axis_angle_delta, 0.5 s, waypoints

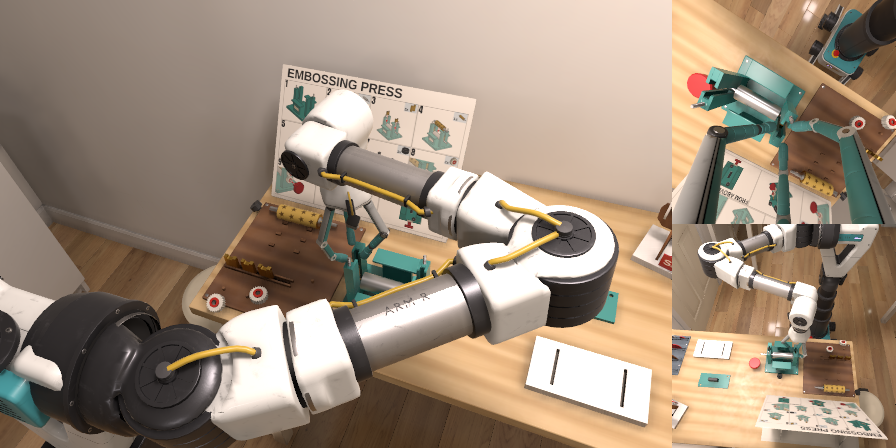R 454 -203 135, 0 0 -100, 3 100 0, 29, tips 0 -20 199, 17 9 198, -21 11 200. Base. Camera -126 -468 936, 59 30 -75, 35 -93 -9

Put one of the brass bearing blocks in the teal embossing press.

position: -0.2 0.0 1.1; rotation: -0.33 0.82 0.46 0.1; gripper: 3.1; thumb: 0.0 -0.1 0.0; index: 0.7 0.3 0.3; middle: 0.4 -0.1 0.0
base: 0.0 0.0 0.0
